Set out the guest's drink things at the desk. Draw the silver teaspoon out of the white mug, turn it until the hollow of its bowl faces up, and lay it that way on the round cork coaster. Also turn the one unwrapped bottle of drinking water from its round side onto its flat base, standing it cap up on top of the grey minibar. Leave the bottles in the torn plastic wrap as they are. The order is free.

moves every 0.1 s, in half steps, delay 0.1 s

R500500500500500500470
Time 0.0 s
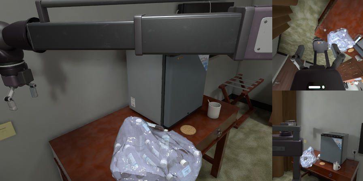C525 R415560366500600500520500598070e440511363

R511500509
R529500526499500496500
R550500545496502495500
R567498559496502493500
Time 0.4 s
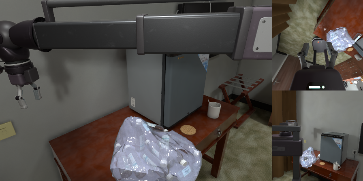C525 R421560372502600499520501598040e445511369

R579498565495502491500
R581498564496502493500
R583498564496502493500
R583498562493502492500
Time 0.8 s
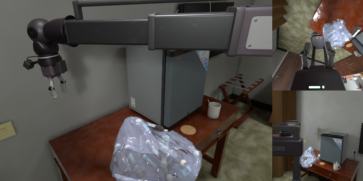C525 R440560386508600495522503598040e460511382

R584498559493502492500
R585498557496502493500
R589498556496502493500
R588496554494504494500
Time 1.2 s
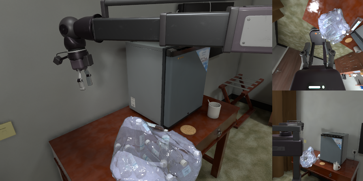C525 R459560399513599490524507597040e476511395

R588496552494504494500
R589496549494502494500
R590496547494502494500
R592496546494504494500
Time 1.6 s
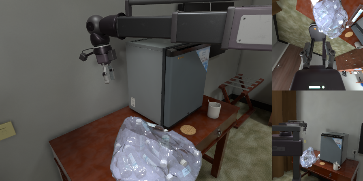C525 R479559410517597484527511596040e493511407

R592496546494504495500
R592496544492504496500
R593496542492504496500
R595496541492506496500
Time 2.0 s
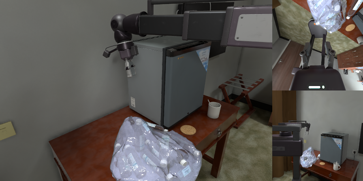C525 R500558420519596478530516594040e512511417

R594496539495506497500
R594496539495504497500
R594496539493506498500
R596496539494506500500
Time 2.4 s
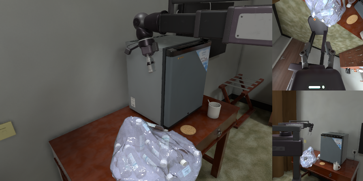C525 R521557429519594472535520592040e531511426

R596498539496506499500
R594498539496508501500
R592498540497508503500
R591500542497508503500
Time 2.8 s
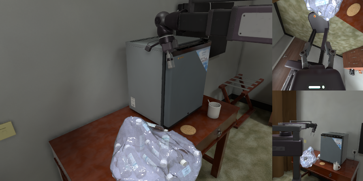C525 R542557438516593467539524589040e551511435

R592500546499508503500
R589500549499508504500
R587502554502510506500
R586504559504510507500
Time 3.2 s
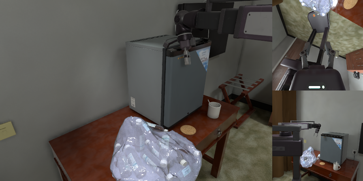C525 R563557449509594466545527585040e571511444

R581504563506510506500
R577504566508510506500
R575506571510510505500
R572506576511508507500
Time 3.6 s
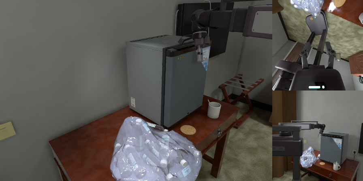C525 R581558463502595470550525583040e589511454

R567506579513508507500
R565506580514508504500
R563506581516508503500
R562504583516508505500
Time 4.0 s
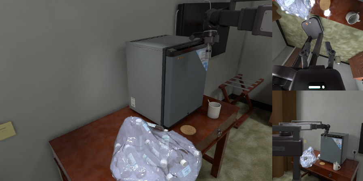C525 R596559481496598480554519582040e604511466

R562504583516508503500
R562504583516508503500
R561502586518508503500
R561502586518508503500
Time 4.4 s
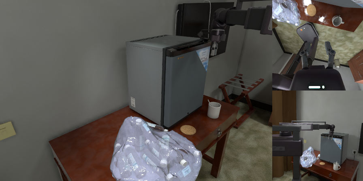C525 R610560499491599492559511580040e618511478

R560500584517508501500
R560500584519506500500
R549500568516504499500
R533498546510504499500
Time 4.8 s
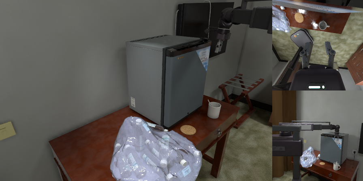C525 R623560517490599505562502578040e629511489

R518498524
R507500508503502501500
R501500502
hold
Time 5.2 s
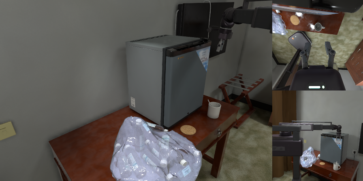C525 R626560520490599508564501577040e632512491

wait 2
R500504500
R500510500e498510501
R500518500e498518501
R498528501e498528501
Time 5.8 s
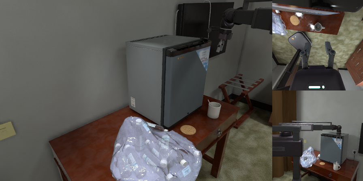C525 R626561520490599508564500577040e632514491

R500536500e498536501
R500540500e500540500
R500546500e498542501
R500554500e496542501
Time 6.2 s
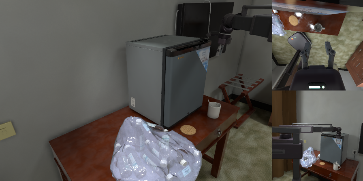C525 R626570520490599508564500577040e631522491

R500556500e498544501
R498554501e498542501
R498556501e498542501
R500554500e500542500
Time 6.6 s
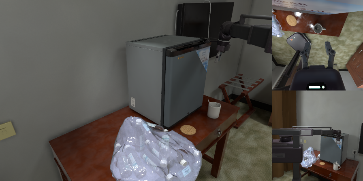C525 R626580520490599507564500577040e631532491

R500556500e500542500
R500556500e500542500
R500556500e498542501
R500556500e500542500
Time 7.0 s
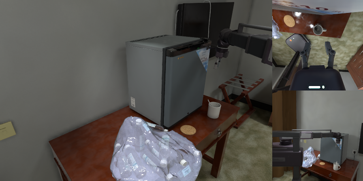C525 R626590520490599507564500577040e631542491

R500556500e498542501
R500558500e498542501
R500554500e499542498
R500554500e499542498
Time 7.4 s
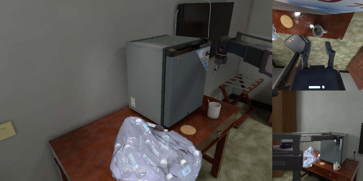C525 R626600520490599507564500577040e631552491

R500556500e497544499
R500554500e497542499
R498554501e497542499
R500558500e498542501
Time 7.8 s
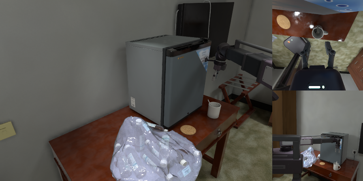C525 R626610520490599507564500577040e631562491

R500556500e497542499
R500554500e499542498
R500554500e497542499
R500554500e497542499
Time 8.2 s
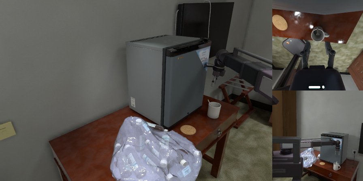C525 R626620520490599508564500577040e631572491

R500556500e497542499
R499556498e497542499
R499556498e497542499
R500554500e498542501
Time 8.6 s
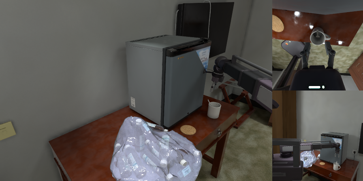C525 R626630520490599507564500577040e631582491

R499552503e498542501
R498546501e500542500
R500538500e499538498
R502524499e499526498
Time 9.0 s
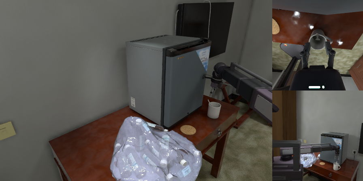C525 R625639520490599508564500577040e631592491

R500514500e500514500
hold
hold
hold
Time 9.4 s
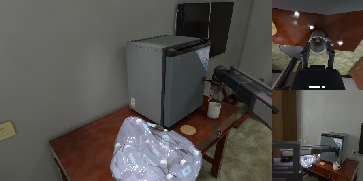C525 R626642520490599508564500577040e631594491

hold
R497498503506500506494
R495496504511498513500
R493492504516500518500
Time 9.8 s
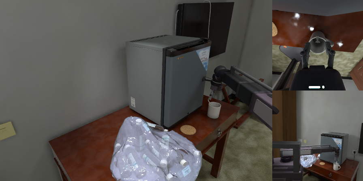C525 R625642521485598512563500578034e633594490

R492488507519500521500
R494488506514500519500
R497490505511502513500
hold
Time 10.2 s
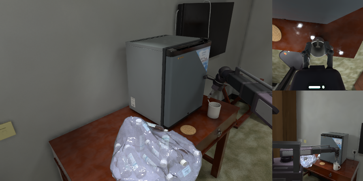C525 R624639522472593523564500577034e637594486

R498498501503500503500
hold
hold
hold
R500504500
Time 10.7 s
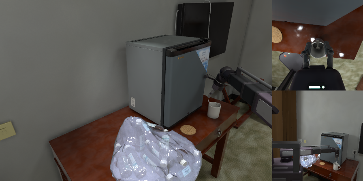C525 R624639522471593524564500577034e638594485

R500518500e500518500
R500534500e500534500
R500544500e498542501
R500542500e500542500
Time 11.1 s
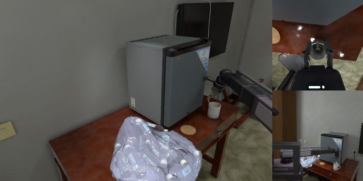C525 R624645522471593524564500577034e638600485

R498530501e500530500
R498512501e500512500
R500502500
hold
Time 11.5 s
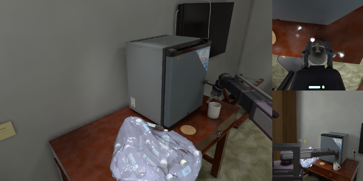C525 R624649522471593524564500577034e638604485

hold
hold
R501500497499500498496
R503500495499502498466
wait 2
